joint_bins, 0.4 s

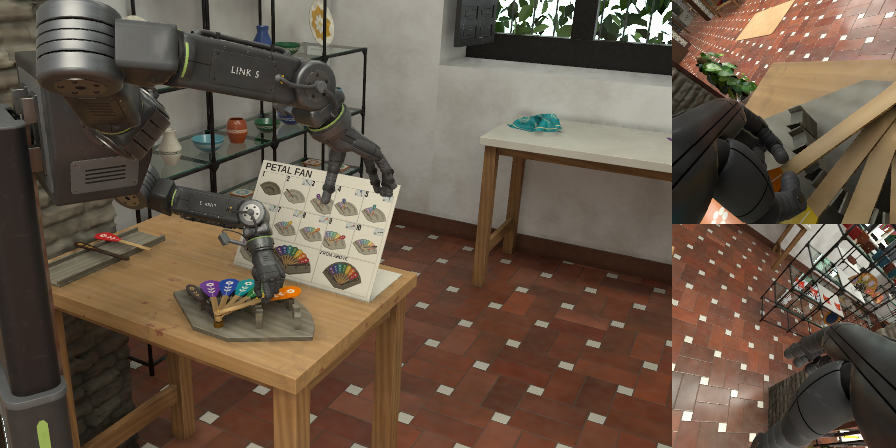R joints 45 131 -49 128 111 -39 6, 336 -451 1299, 0 0 -100, 100 0 0, 81, tips 13 -10 103, 18 89 104, 3 90 105, -11 90 102, -24 88 86. L joints 24 19 -51 80 -117 64 121, 403 10 889, -5 1 -100, 6 100 1, 4, tips 15 -27 90, 15 -49 92, 5 -38 53, -9 -35 47, -18 -35 43. Torso joints 930. Base. Camera -235 -1300 1639, 50 79 -36, 85 -53 2

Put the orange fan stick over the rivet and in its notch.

128 128 128 128 128 128 128 255 128 128 128 128 128 128 128 128 128 128 128 128 128 128 128 131 123 128 115 134 131 124 1 127 128 128 128 128 128 128 128 128 128 128 128 128 128 128 128 128 128 128
